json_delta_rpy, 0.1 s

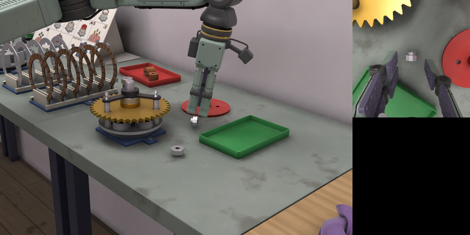R 632 -389 58, -7 16 -98, 91 42 0, 41. Base. Camera -193 -908 417, 76 53 -38, 58 -81 1

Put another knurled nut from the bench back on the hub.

{"arm": {"position": {"x": 0.5, "y": -0.3, "z": -7.8}, "rotation": {"roll": 0.8, "pitch": 0.2, "yaw": -0.5}}}
